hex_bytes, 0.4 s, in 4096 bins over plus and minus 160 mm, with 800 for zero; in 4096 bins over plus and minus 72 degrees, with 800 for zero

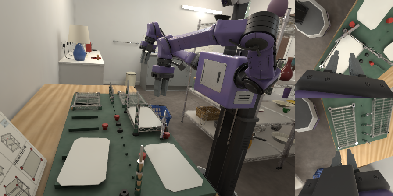R -11 144 1163, -20 98 -6, -94 -21 -27, 20. L 80 227 766, -2 100 -7, -75 -7 -65, 32. Base. Camera 407, 3 32 95, 100 -10 0

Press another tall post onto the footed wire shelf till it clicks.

800800800800800800C9F8777959027278C0951A8D800800800
